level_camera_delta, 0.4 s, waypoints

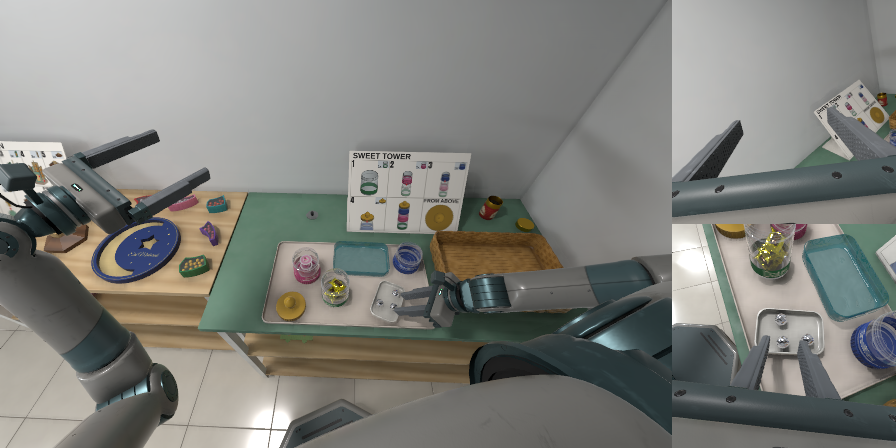R 194 720 320, -50 82 28, 49 0 87, 43. L -301 285 416, 54 7 84, 81 24 -54, 128. Camera 1581, 0 75 66, 100 0 0

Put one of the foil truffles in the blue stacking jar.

R483535508501500500490 L500500500500500500500
